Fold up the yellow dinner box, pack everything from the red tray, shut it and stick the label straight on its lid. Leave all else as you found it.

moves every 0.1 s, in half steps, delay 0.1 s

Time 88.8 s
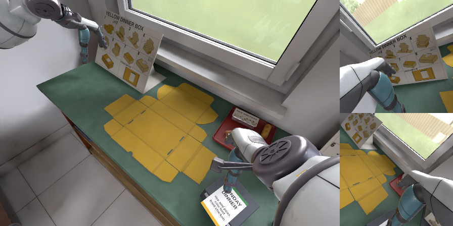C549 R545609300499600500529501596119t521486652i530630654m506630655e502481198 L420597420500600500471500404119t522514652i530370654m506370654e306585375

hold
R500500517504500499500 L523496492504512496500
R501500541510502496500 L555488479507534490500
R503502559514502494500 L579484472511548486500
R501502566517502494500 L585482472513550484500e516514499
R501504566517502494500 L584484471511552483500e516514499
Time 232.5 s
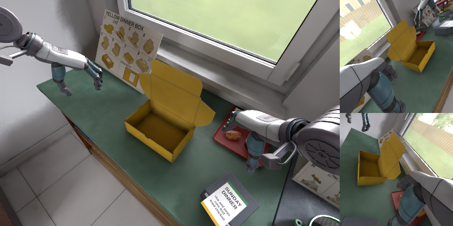C549 R554604310500600500480500598119t521487652i530625655m506630654e609542182 L424603365500600500410500456077t521491653i530394655m505394654e346574261

hold
hold
hold
hold
hold
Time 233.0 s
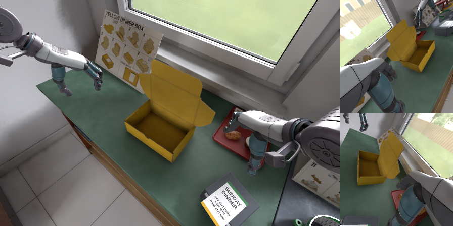C549 R554604311500600500480500598119t521487652i530625655m506630654e609542182 L424603365500600500410500456077t521491653i530394655m505394654e346574261

R500500497
hold
hold
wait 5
R501498499 L503500500
R504498493 L507500499 B501499502
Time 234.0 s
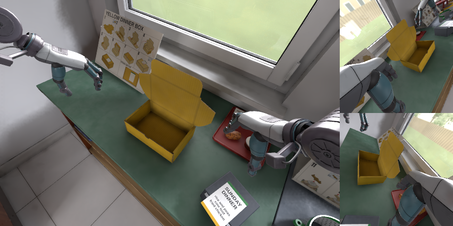C549 R554604310500600500480500598119t521487652i530625655m506630654e609542182 L424603365500600500410500456077t521491653i530394655m505394654e346574261

R510500484500502500500 L516500496500502500500 B504499506
R516502476499504501500 L523500494500504500500 B507498510
R523502469499506501500 L530502493500506500500 B509497513
R526502463500508500500 L538502490500506500500 B511496516
R528500455500508500500 L545500486500508500500 B512495518
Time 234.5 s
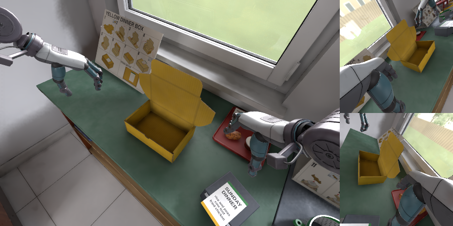C549 R554604310500600500480500598119t521487652i530625655m506630654e614542184 L424604365500600500410500456077t521491653i530394655m505394654e346575261

R531498449500508500500e526494452 L548498486500508500500 B514495520
R534500446500508500500e527492448 L550500485500508500500 B514495521
R534500446500508500500e529496444 L550500487500508500500 B515495522
R533500448497508500500e524498451 L548504486497510500500 B515495522
R531498452497508500500e523496452 L548500486499508499500e517500511 B514495521
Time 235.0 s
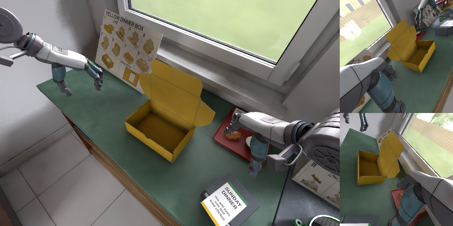C549 R554604310500600500480500598119t521487652i530625655m506630654e622541188 L424603365500600500410500456077t521491653i530394655m505394654e346577262

R527502456500508500500e521496453 L544502487500508500500 B512496518
R523500460500506500500e520502458 L537498489500506500500 B511496516
R520500466500504500500e514504469 L528498489500506500500 B509497513
R516500476497504500500e510502479 L521500493 B506498510
R510498487e507494484 L514500497500502500500 B504499506
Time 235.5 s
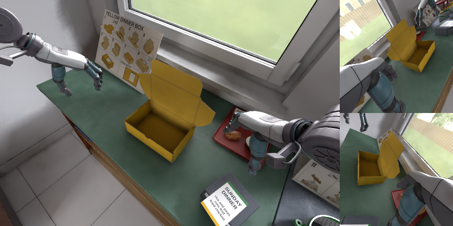C549 R554604310500600500480500598119t521487652i530625655m506630654e627541192 L424603365500600500410500456077t521491653i530394655m505394654e345577262

R501498493e503500494
Re500500500
R501502499500500500500
hold
hold
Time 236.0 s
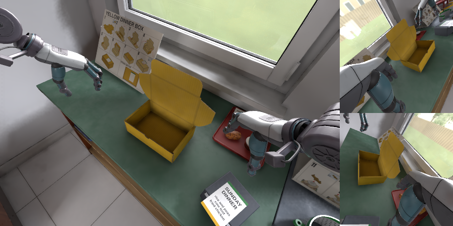C549 R553603310500600500480500598119t521487652i530625655m506630654e627541192 L424603365500600500410500456077t521491653i530394655m505394654e345577262

R500502500
hold
hold
hold
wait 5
R525500540503484494500
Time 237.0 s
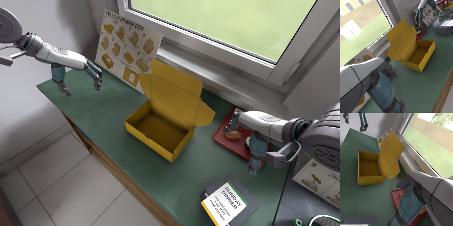C549 R553604310500600499480500598119t521487652i530625655m506630654e627541192 L424603365500600500410500456077t521491653i530394655m505394654e345577262

R551500579506466492500
R562502602507458490500e477504545
R562504602507458490500
R562500599509458489500
R563502598509458489500
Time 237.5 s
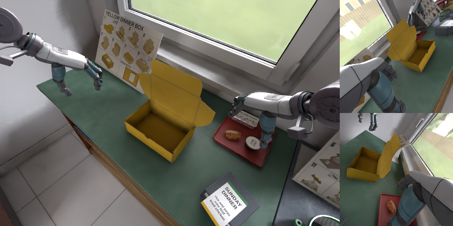C549 R569604334508599506448499585119t521487652i530625655m506630654e621544205 L424603365500600500410500456077t521491653i530394655m505394654e345577262

R563498598510460490500
R563502598510460490500e445526578
R562510594509460489500e433524583
R555518586509464489500e425522586
R538548561507474490500
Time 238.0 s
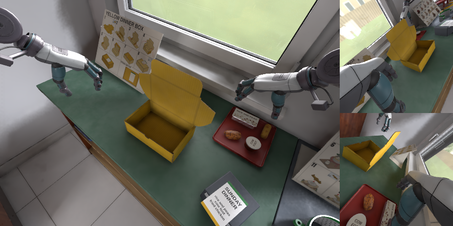C549 R585605359512598517421499562119t521487652i530625655m506630654e605552226 L424603365500600500410500456077t521491653i530394655m505394654e345577262

R521578533504486493500
R510572513
R506538506
R501508501503500497500
hold
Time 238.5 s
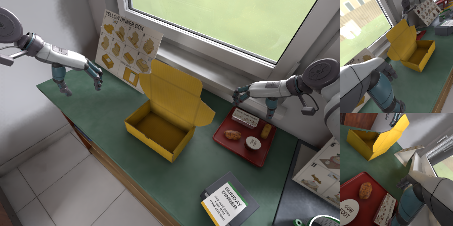C549 R588618364513597520418500557119t521487652i530625655m506630654e598559231 L424603365500600500410500456077t521491653i530394655m505394654e345577262

hold
hold
hold
hold
hold
hold
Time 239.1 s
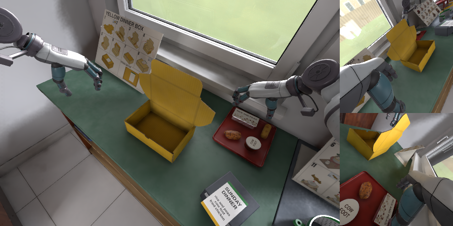C549 R588618364514597520418500557119t521487652i530625655m506630654e599559231 L424603365500600500410500456077t521491653i530394655m505394654e345577262

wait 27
R501506501
R504536507
R507566513e474526517
R506570511
R501548507500502500500
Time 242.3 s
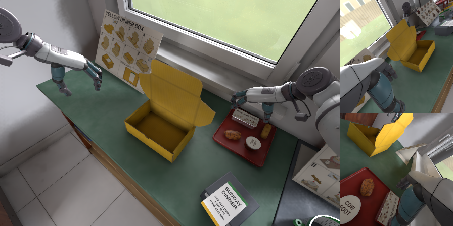C549 R589627366514597520417500557119t521487652i530625655m506630654e596562233 L424603365500600500410500456077t521491653i530394655m505394654e345577262

R501534501
R499532499
R500532500
R500530500
R500520500
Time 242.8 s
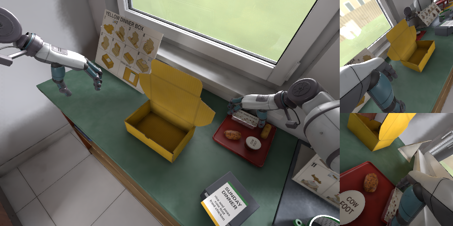C549 R589637366514597520418500557119t521487652i530625655m506630654e592568234 L424603365500600500410500456077t521491653i530394655m505394654e345577262

hold
Ri500505498
Ri501506498
Ri501507498
Ri501507497
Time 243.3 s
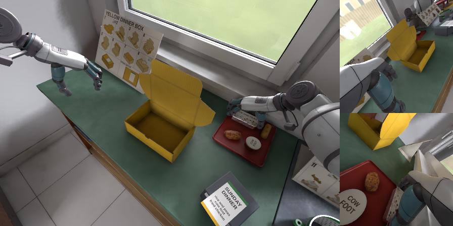C549 R589637366513597520418499557119t521487652i529626655m506630654e592569234 L424603365500600500410500456077t521491653i530394655m505394654e345577262

Ri501506498
Rt500508502i500497501m500497500
Rt500510502i500491502m500495500
Rt500505501i500490502m500495500
Ri500492501m500495500
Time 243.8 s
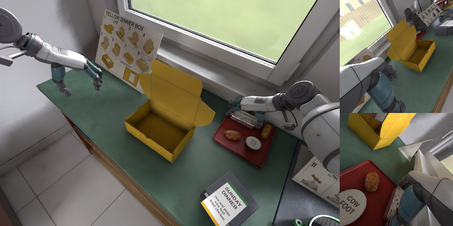C549 R589637366514597520418500557111t521495653i530625654m506625654e592569234 L424603365500600500410500456077t521491653i530394655m505394654e345577262

Rt500498500i500499501m500495500
Rm500495500
Rt500501500i500498500m500499500
Rt500507501i500494500m500499500
Rt500514502i500491501m500497500
